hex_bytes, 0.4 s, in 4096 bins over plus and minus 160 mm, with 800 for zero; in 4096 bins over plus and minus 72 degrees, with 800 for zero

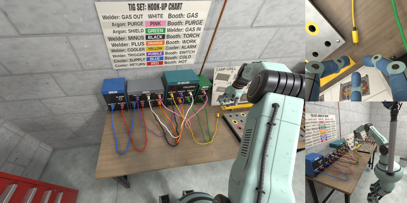R 506 563 529, 0 100 2, -49 -2 87, 26, tips 0 -21 147, 18 10 146, -19 11 147. Base. Head -8 46. Camera 685, 0 72 69, 100 0 0

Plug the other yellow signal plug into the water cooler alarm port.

96774397A8037FA94FD06800800800800800800800800800800800800800800
